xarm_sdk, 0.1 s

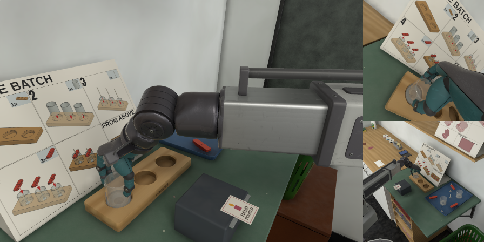R 746 -40 66, 0 -1 -100, 88 -47 0, 51, tips 15 13 122, 24 78 123, 6 80 123, -8 28 65, -17 31 56. Camera 544 349 426, 15 -89 -43, -98 -19 5
arm.set_servo_cartesian([745.8, -40.3, 66.0, 179.9, 0.5, 61.7])
arm.set_gripper_position(465)
arm.move_thumb(14.9, 13.3, 122.3)
arm.move_index(23.8, 78.5, 122.9)
arm.move_middle(5.9, 79.9, 123.1)
arm.move_ring(-8.0, 28.4, 64.7)
arm.move_little(-17.0, 31.2, 56.5)

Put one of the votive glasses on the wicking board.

arm.set_servo_cartesian([745.9, -40.3, 66.4, 179.9, 0.4, 61.7])
arm.set_gripper_position(472)
arm.move_thumb(15.0, 13.1, 122.1)
arm.move_index(23.7, 79.0, 122.8)
arm.move_middle(5.9, 80.3, 122.8)
arm.move_ring(-8.2, 28.6, 64.2)
arm.move_little(-15.9, 30.5, 58.1)
